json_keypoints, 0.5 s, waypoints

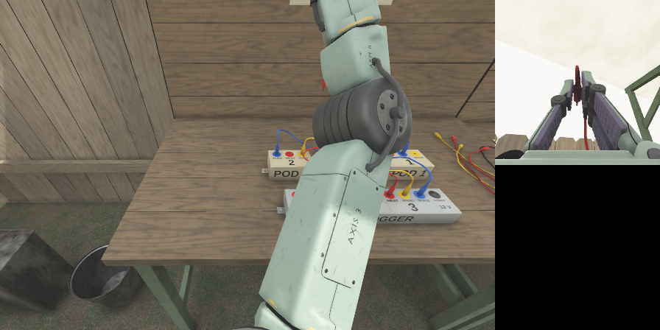R 832 -130 841, 44 -25 86, -49 -87 1, 11. Base. Head 0 40. Camera 241 0 501, 76 0 -64, 0 -100 0
{"arm": {"points": [778.6, -100.5, 737.8, 839.4, -116.6, 841.2, 824.0, -143.5, 841.4]}, "base": [0.0, 0.0, 0.000], "head": [0.000, 0.700]}

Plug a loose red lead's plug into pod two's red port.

{"arm": {"points": [778.4, -101.0, 738.1, 836.5, -122.0, 841.5, 826.5, -139.5, 841.6]}, "base": [-6.9, 59.2, 0.000]}
